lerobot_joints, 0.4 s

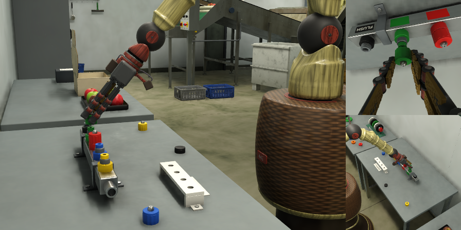R joints 6 -2 65 77 1 1 -1, 711 -73 964, 62 -7 -78, 12 99 1, 32. Torso joints 255. Camera 788 1126 1242, -25 -94 -23, -97 26 0
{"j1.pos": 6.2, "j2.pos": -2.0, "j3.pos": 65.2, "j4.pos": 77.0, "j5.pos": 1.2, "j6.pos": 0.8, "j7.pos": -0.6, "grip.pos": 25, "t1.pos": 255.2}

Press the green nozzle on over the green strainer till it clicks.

{"j1.pos": 6.3, "j2.pos": 1.1, "j3.pos": 64.9, "j4.pos": 76.9, "j5.pos": 3.2, "j6.pos": -1.9, "j7.pos": -2.7, "grip.pos": 17, "t1.pos": 255.2}
